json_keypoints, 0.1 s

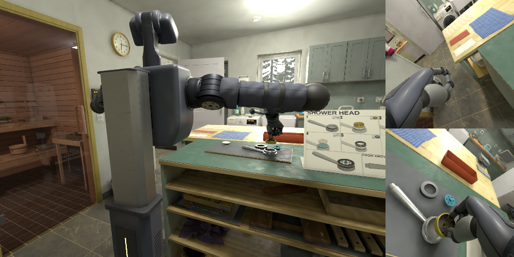R 529 -453 99, 0 0 -100, 96 -27 0, 1, tips 15 35 125, 16 58 126, 6 44 67, -9 41 60, -21 40 54. L 522 318 327, 0 0 -100, -100 0 0, 0, tips 33 -78 95, 29 -110 122, 5 -40 64, -10 -38 59, -22 -37 55. Base. Camera -569 -385 345, 92 34 -16, 34 -94 -3
{"right": {"points": [528.7, -452.9, 218.6, 518.8, -449.9, 98.6, 538.7, -455.6, 98.6], "thumb": [14.8, 35.3, 124.6], "index": [16.1, 57.6, 126.0], "middle": [6.3, 44.3, 67.3], "ring": [-9.5, 41.0, 59.9], "little": [-21.3, 40.2, 54.4]}, "left": {"points": [522.0, 318.3, 447.4, 511.9, 318.3, 327.4, 531.9, 318.3, 327.4], "thumb": [33.0, -78.1, 94.8], "index": [28.9, -109.8, 121.5], "middle": [5.4, -40.3, 64.2], "ring": [-9.9, -37.5, 58.9], "little": [-21.7, -37.4, 54.8]}, "base": [0.0, 0.0, 0.000]}

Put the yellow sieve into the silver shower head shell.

{"right": {"points": [528.9, -451.4, 211.4, 519.3, -448.7, 91.4, 538.5, -454.2, 91.4], "thumb": [15.2, 40.0, 123.2], "index": [16.8, 52.9, 124.6], "middle": [6.2, 44.2, 67.1], "ring": [-9.5, 41.1, 59.6], "little": [-21.0, 40.2, 54.4]}, "left": {"points": [521.8, 318.3, 447.4, 511.7, 318.3, 327.4, 531.7, 318.3, 327.4], "thumb": [32.9, -78.0, 94.8], "index": [28.6, -110.0, 121.8], "middle": [5.4, -40.3, 64.1], "ring": [-9.9, -37.6, 58.8], "little": [-21.4, -37.5, 54.7]}, "base": [0.1, 0.0, 0.000]}
